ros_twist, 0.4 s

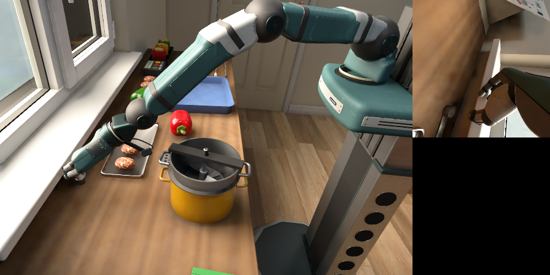R 811 268 79, 63 -31 -72, 44 90 0, 22, tips 15 21 124, 15 72 125, 7 44 75. Base. Camera 472 816 583, 1 -83 -56, -100 -7 7

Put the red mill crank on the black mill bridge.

twist: {linear: {x: -0.007, y: -0.060, z: -0.071}, angular: {x: -0.01, y: -0.03, z: -0.05}}
gripper: {position: 0.022}
thumb: {thumb_x: 0.000, thumb_y: 0.000, thumb_z: 0.000}
index: {index_x: 0.000, index_y: 0.000, index_z: 0.000}
middle: {middle_x: 0.000, middle_y: 0.000, middle_z: 0.000}
cmd_vel: {linear: {x: 0.000, y: 0.000}, angular: {z: 0.000}}
